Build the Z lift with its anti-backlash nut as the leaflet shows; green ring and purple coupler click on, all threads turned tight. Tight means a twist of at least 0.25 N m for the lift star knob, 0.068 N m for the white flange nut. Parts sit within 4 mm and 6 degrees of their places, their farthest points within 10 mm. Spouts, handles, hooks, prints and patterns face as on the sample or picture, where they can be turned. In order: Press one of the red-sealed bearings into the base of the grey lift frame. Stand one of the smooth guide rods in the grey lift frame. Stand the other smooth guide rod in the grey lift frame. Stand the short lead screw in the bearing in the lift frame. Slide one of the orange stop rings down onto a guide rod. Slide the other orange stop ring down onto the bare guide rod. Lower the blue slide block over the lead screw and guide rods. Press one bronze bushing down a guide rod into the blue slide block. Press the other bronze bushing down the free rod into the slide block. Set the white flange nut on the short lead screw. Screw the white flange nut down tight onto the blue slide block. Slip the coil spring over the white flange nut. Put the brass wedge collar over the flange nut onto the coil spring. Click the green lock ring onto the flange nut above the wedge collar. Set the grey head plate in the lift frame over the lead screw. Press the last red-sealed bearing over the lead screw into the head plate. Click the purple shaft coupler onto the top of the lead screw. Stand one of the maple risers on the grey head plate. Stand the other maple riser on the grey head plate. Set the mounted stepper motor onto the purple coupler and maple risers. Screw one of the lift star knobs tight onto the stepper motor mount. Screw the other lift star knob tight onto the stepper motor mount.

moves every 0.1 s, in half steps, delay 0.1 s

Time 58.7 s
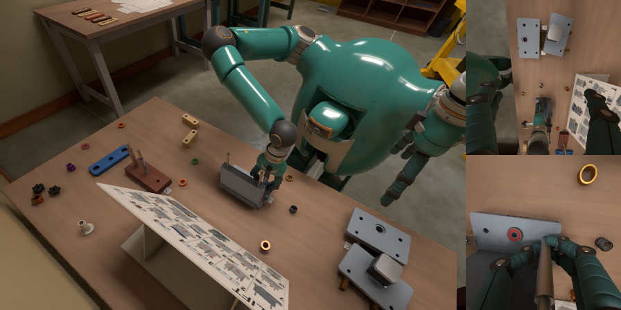C549 R538660355495600501591505459003t500489645i512511646m488508646e497570408 L590588318500600500442500418126t500575645i512426647m488426647e654553289

R493534507
R493534507
hold
R493532507
hold
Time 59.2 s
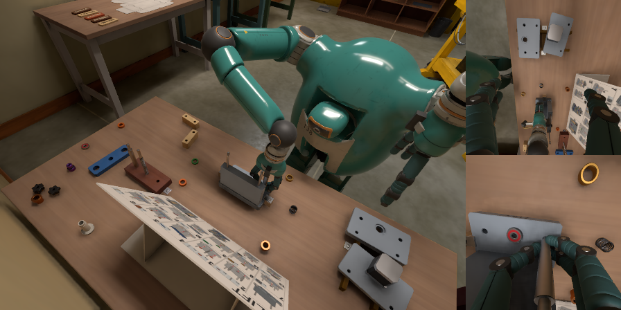C549 R537660355495600500591505459003t500489645i512511646m488508646e496571408 L590588318500600500442499419126t500575645i512426647m488426647e654553289

hold
hold
hold
hold
R493532507
hold
hold
hold
hold
R493532507
hold
R493534507
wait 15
R492536506
R492538506
R493540507
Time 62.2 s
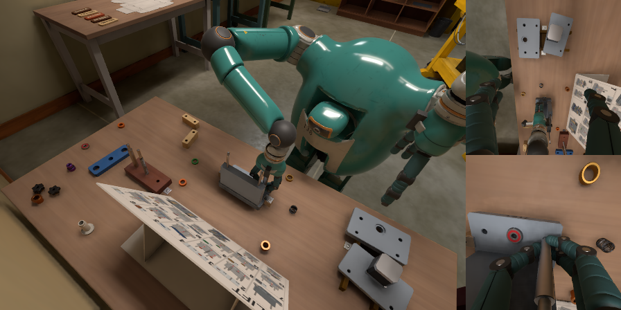C549 R537661355495600500591505459003t500489645i512512646m488509646e496571408 L590588318499600500442499419126t500575645i512426647m488426647e654553289

hold
R492540506
hold
hold
R496518502t500505498
